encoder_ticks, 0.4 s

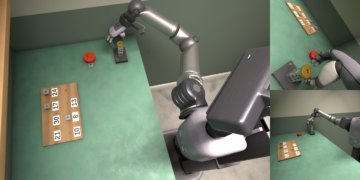R joints 115 121 94 100 -81 -85 -28, 280 -526 110, 0 0 -100, 99 13 0, 34, tips 7 15 104, 20 62 105, 6 62 105, -8 34 55. Torso joints 715. Base. Camera 367 81 902, -13 -39 -91, -97 23 5
3355,3429,3121,3181,1128,1082,1729,34,7,15,104,20,62,105,6,62,105,-8,34,55,715,0,0,2048

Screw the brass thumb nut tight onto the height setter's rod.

3355,3444,3124,3205,1130,1081,1740,35,16,14,105,20,62,105,6,62,105,-8,34,55,715,0,0,2048
